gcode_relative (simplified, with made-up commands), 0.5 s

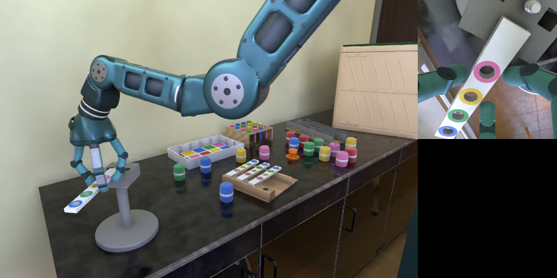R 573 -149 199, -7 6 -100, -99 9 8, 43, tips 0 -33 152, 24 14 151, -25 14 152. Base. Camera 273 373 475, 10 -94 -32, -99 -10 -4

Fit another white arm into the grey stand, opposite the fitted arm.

G91 G1 X-0.4 Y-0.3 Z14.7 A0.0 B0.0 C0.5 S51.3
M100 (thumb) 0.0 1.2 1.0
M100 (index) 1.4 0.8 0.5
